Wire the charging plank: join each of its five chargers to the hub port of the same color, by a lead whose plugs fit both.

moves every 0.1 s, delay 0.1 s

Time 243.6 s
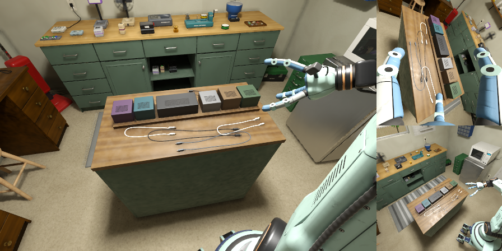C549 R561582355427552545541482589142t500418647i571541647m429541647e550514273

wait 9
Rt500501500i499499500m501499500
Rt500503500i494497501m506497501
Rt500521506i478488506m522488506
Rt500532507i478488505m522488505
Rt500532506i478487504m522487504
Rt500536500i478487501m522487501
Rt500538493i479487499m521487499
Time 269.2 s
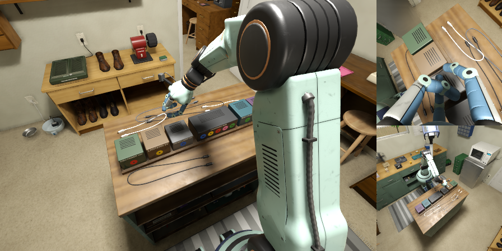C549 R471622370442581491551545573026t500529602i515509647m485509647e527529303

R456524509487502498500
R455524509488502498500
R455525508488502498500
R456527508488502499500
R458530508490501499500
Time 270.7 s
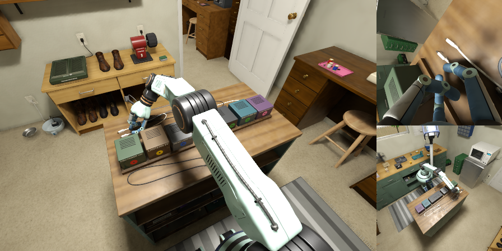C549 R427656377446574460559567545026t500529602i515509647m485509647e500584330

R495502499
R495502499
R495502499
R495502499
R495502499
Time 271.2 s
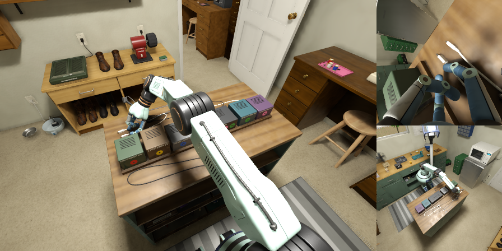C549 R424658377446574460559567545026t500529602i515509647m485509647e498586330

R495502499
R496502499
R496502499
R496502500
R495502499
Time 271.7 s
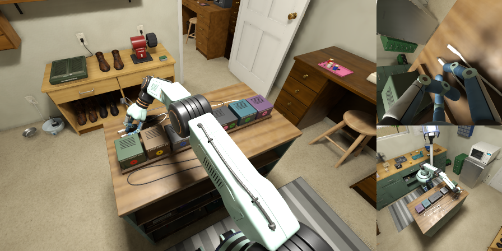C549 R422659376446574460559567545026t500529602i515509647m485509647e497588329

R495502499
R496503499
R496504499500500499500
R496504500
R497504500
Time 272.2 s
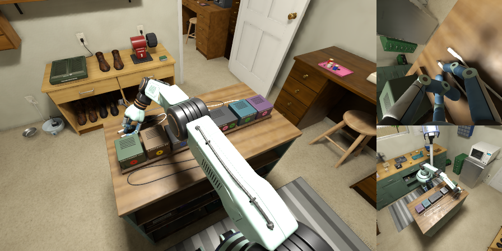C549 R419660376447575460559567545026t500529602i515509647m485509647e496591329

R499505500
R500505500
R500505500
R499505499
R498504499
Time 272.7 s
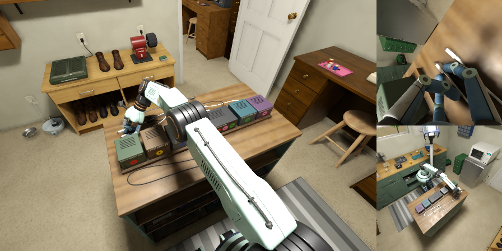C549 R419663375447575460560567545026t500529602i515509647m485509647e495594329

R498504499
R498504499
R498505498
R501499500
Ri502504501m499503501
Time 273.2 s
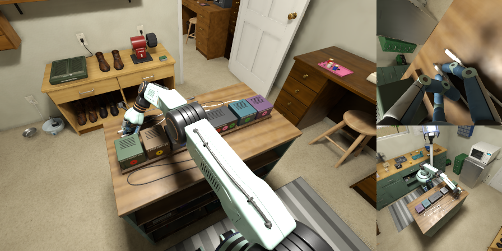C549 R418664375447575460559567545024t500529602i514507646m486507646e495595329

hold
Ri501501500m500501500
Rm499500500
hold
R500501500i500500501
R500502500i499499501
R500503500
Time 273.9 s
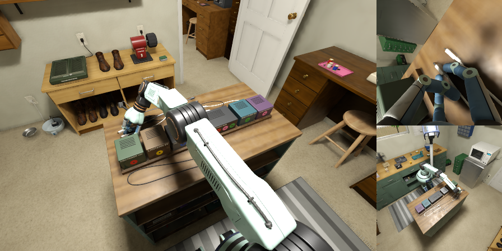C549 R418664375447575460559567545026t500529602i515508647m485508647e495594329

Rm501501500
Ri501503500
Ri501505500m501503501
Ri502507500m501504501
Ri503508500m501505501
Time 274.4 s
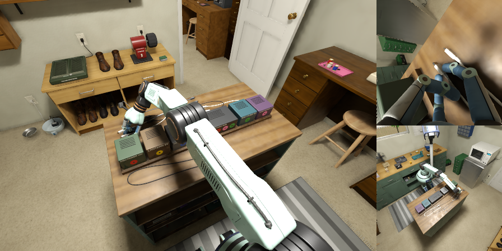C549 R418664375447575460559567545025t500529602i514507646m486507646e495595329

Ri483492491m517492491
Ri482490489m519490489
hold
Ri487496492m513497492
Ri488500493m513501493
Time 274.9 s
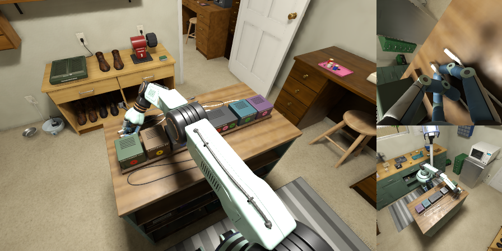C549 R418665375447575460559567545015t500529602i510502642m491500643e495595329

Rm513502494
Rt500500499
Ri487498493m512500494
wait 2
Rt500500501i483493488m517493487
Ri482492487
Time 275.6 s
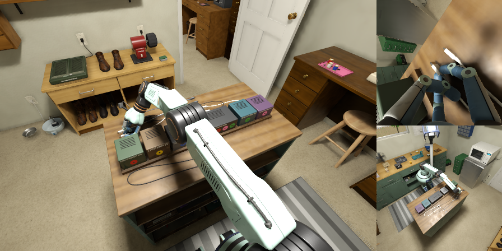C549 R418665375447575460559567545016t500529601i510503642m492502643e495595329

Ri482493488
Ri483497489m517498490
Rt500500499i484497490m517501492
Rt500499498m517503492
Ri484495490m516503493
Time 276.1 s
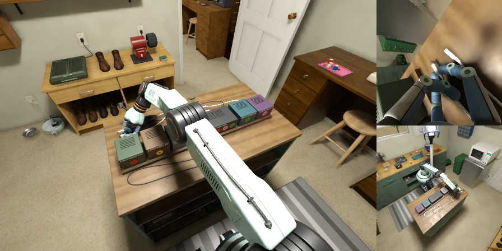C549 R418665375447575460559567545015t500529602i509501640m492496640e495595329

hold
hold
Rt500499500i490497494m510502496
hold
R500501500t500500499
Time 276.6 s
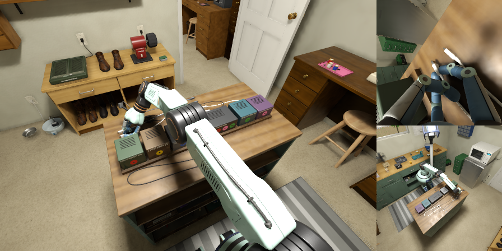C549 R418665375447575460559567545015t500527600i509502641m492496640e495595329

hold
R500501500
Rt500499500i494498497m506501498
hold
hold
hold
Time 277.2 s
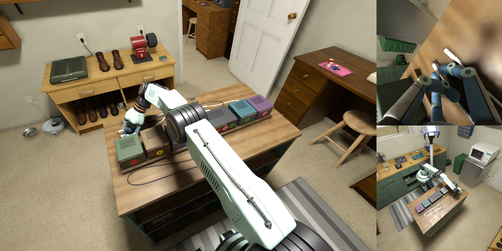C549 R418665375447575460559567545015t500527600i510502641m491496640e495595329

hold
hold
hold
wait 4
Rt500500499i501501500m499501500
hold
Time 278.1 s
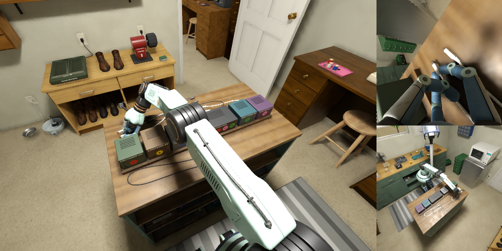C549 R418665375447575460559567545014t500526600i510502641m491496641e495595329

Ri501501500m499501500
Rt500500499i502501500m499501500
Rm499501500
Rm499501500
Rt500501500i502501500m498501500
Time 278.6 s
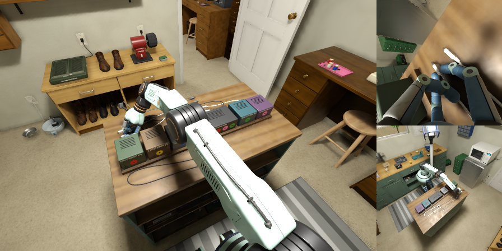C549 R418665375447575460559567545018t500526598i513504641m489497641e495595329

Ri503503502m498504502
Rt500501501i500503501m498504502
Ri498502501m498504502
Rt500499500m498504502
Rt500499501m499504502
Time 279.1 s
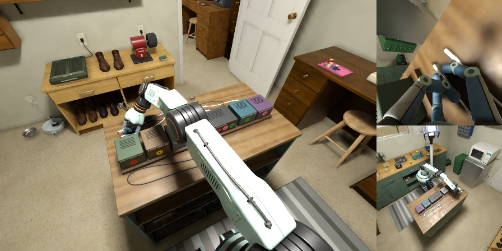C549 R418665375447575460559567545021t500527599i514506643m487501643e495595329

Rt500500501i500502504m498506503
R500495500i499502504
R500490500t500501501i499503504m499503502
R500492499t500501502i502502503
Ri503501501m500501501
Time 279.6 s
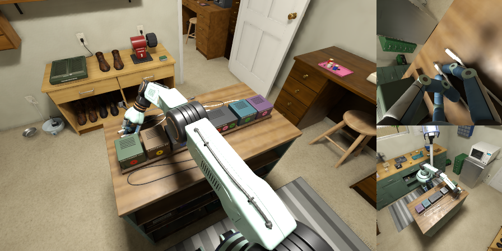C549 R419663375447575460560567545023t500527600i512509647m485507646e495594329

R500500500i503500499
Ri501499499
R500500500500501500500
R499501501500507501500
R498502501500512501500
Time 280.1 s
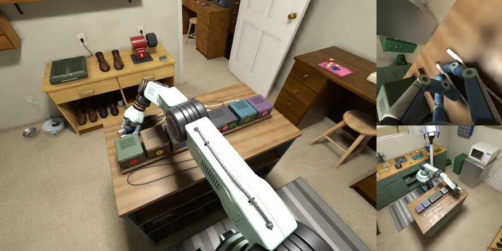C549 R419662375447575460560567545026t500528602i515509647m485508647e495592329

R499502501500509500500
R500504500
R500505501
R500504500
R500503500i501501500
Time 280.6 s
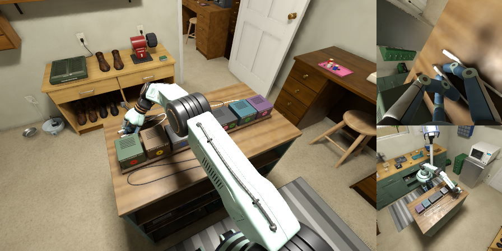C549 R418664376442574466564567537025t500528602i514508647m485508647e496586328

Ri501502500m501502500
Ri502504501m501504500
Ri502506501m501506500
Ri492499500m510499499
Ri482491490m519491489
Ri482491489m518490488
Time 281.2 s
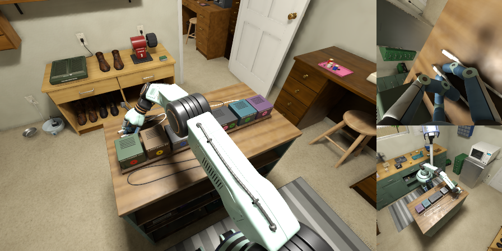C549 R418664376442574467564567537023t500528602i514508646m487508646e496586328

Rm517489488
Ri486497492m518493487
Rm520496487
Rt500500499m520498487
Rm519498488
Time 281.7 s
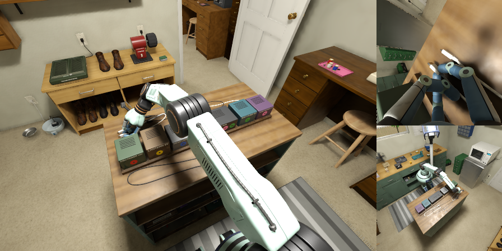C549 R418665376442574466564567537015t500528602i511499643m492499642e496586328

hold
hold
R505479502502502500500
R511458505505505501500
R521454509508509501500
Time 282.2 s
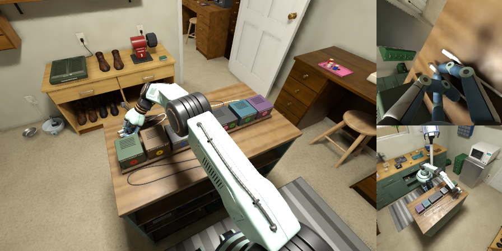C549 R419661376441574468564567537015t500528601i511500643m493500642e497582327

R528461512509512499500
R531466514511513499500
R529471513512513499500
R529472513513512498500
R527474512514511498500
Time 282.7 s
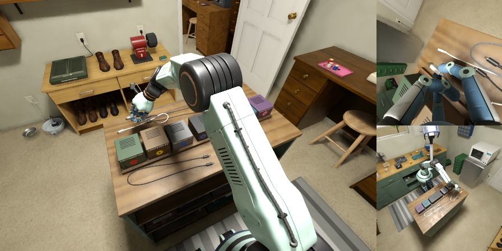C549 R433640383437577496572560534015t500528601i511500643m493500642e508552318

R525476511514511497500
R523478510514511497500
R523478510514510497500
R523477511515510496500
R523478511515510495500
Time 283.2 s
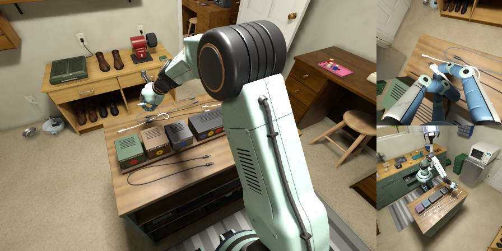C549 R447627390442576529581549533015t500528601i511500643m493500642e516535306

R521480509514510495500
R521480509515510495500
R521480510515510495500
R521480510514510495500
R520481509514509494500
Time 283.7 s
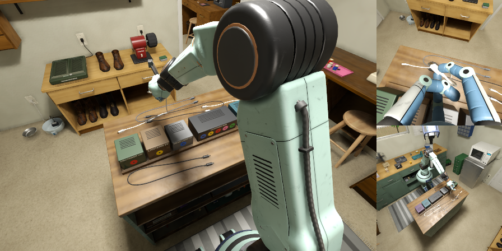C549 R460615397457568560590533528015t500528601i511500643m493500642e520526295

R521481510514510493500
R522481510514511493500
R521481509513511493500
R520480510513510493500
R521480511513511493500
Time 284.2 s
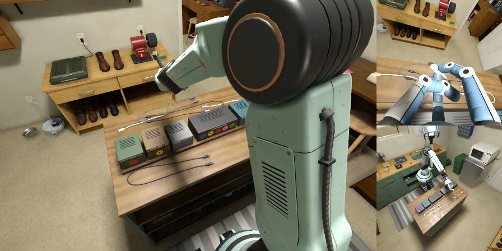C549 R472603403478553582597516516015t500528601i511500643m493500642e521523290

R521480511513511493500
R519478510513512493500
R517476509513512493500
R515473508513512493500
R513471506513511494500
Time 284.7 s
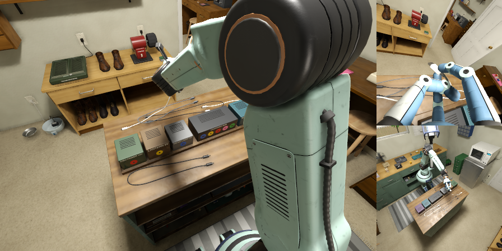C549 R483590409502532595600502497015t500528601i511500643m493500642e520523289

R511468505513511495500
R508465504513512495500
R506464503513513496500
R506462503513513497500
R506461503514512498500
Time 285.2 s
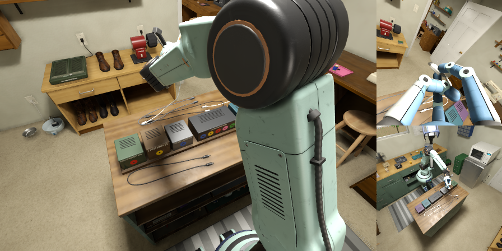C549 R490571412526508596597496474015t500528601i511500643m493500642e517524290

R506459503514512499500
R505456501513511501500
R505454499512509503500
R505452496511505505500
R505450494510502506500
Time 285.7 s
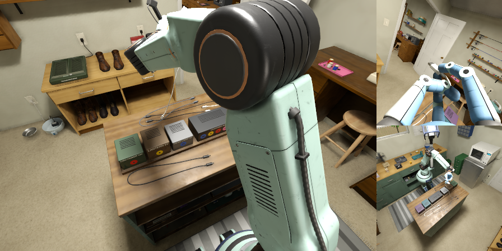C549 R494547412546486588589506454015t500528601i511500643m493500642e514526292

R505448492510500507500
R504450492510500507500
R504449492510500507500
R503454493509499506500
R502471495506499504500
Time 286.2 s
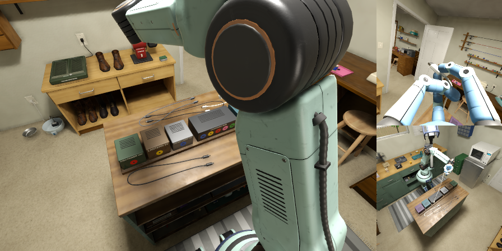C549 R497519408550477584586526456015t500528601i511500643m493500642e517523287

R501490498
hold
hold
hold
hold
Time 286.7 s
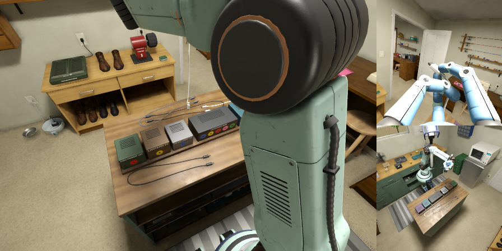C549 R497511406550475583585531458015t500528601i511500643m493500642e518522286

hold
hold
hold
hold
hold
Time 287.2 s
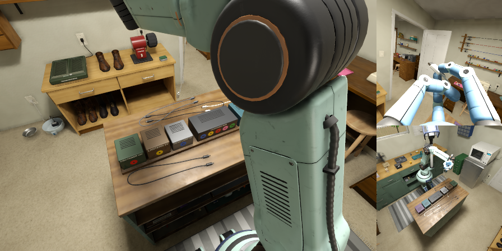C549 R497511406550475583585531458015t500528601i511500643m493500642e518522286

hold
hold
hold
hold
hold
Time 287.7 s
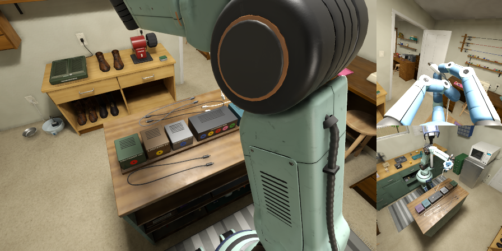C549 R497512406550475583585531458015t500528601i511500643m493500642e518522286

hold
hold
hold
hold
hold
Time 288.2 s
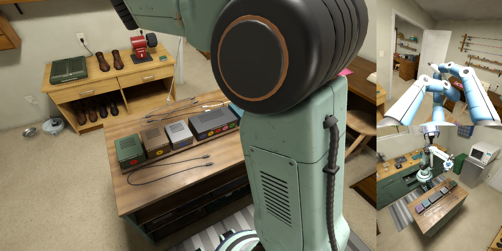C549 R497512406550475583585531458015t500528601i511500643m493500642e518522286

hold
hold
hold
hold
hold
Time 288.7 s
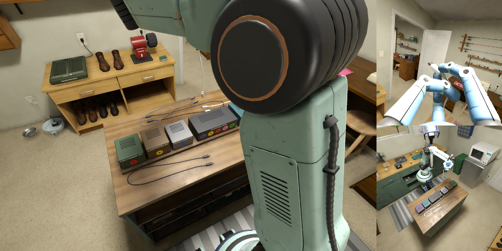C549 R497512406550475583585531458015t500528601i511500643m493500642e518522286

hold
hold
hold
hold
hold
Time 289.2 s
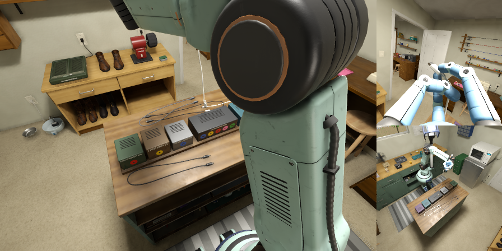C549 R497512406550475583585531458015t500528601i511500643m493500642e518522286

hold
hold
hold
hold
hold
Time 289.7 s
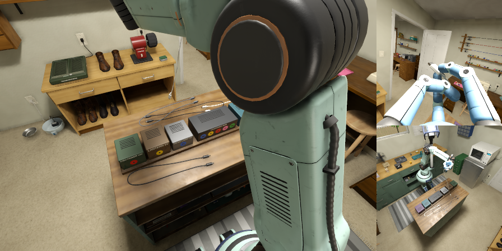C549 R497512406550475583585531458015t500528601i511500643m493500642e518522286

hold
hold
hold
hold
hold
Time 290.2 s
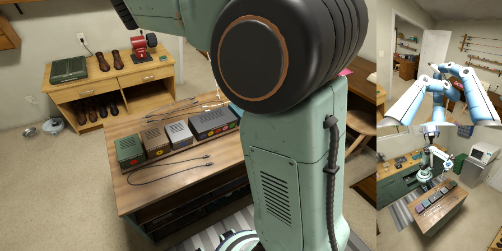C549 R497512406550475583585531458015t500528601i511500643m493500642e518522286

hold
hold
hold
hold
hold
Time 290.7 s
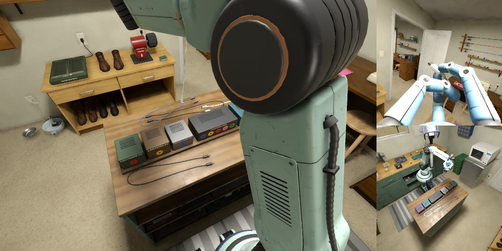C549 R497512406550475583585531458015t500528601i511500643m493500642e518522286

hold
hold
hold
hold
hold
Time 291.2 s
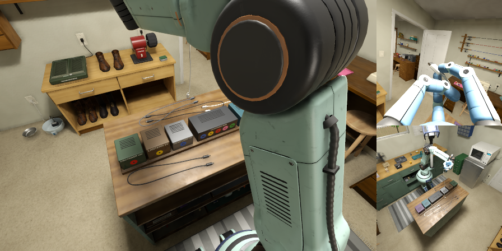C549 R497512406550475583585531458015t500528601i511500643m493500642e518522286

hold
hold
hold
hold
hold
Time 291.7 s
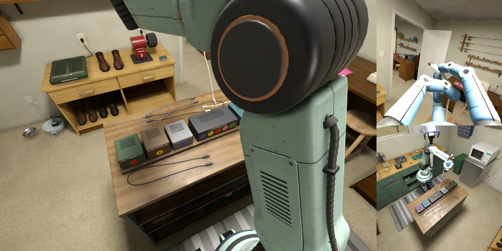C549 R497512406550475583585531458015t500528601i511500643m493500642e518522286

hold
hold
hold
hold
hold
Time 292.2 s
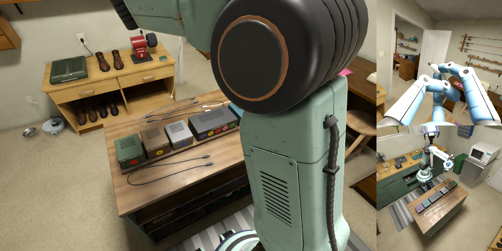C549 R497512406550475583585531458015t500528601i511500643m493500642e518522286

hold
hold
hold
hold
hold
